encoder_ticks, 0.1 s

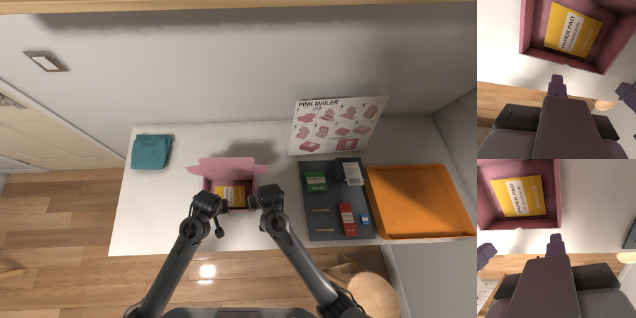R joints -10 6 -34 112 24 -99 3, 314 -74 155, -1 8 -100, 13 -99 -8, 0. L joints -17 4 -27 116 2 -97 33, 293 78 156, 0 -9 -100, 13 -99 9, 0. Torso joints 665. Base. Head 0 69. Camera 216 1 932, 36 0 -93, 0 -100 0
1934,2121,1662,3327,2317,918,2087,0,1859,2093,1738,3370,2065,943,2424,0,665,0,0,2048,2049,2830

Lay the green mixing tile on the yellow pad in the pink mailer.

1933,2121,1665,3328,2317,918,2084,0,1860,2093,1735,3369,2065,943,2426,0,665,12,-35,2028,2049,2830
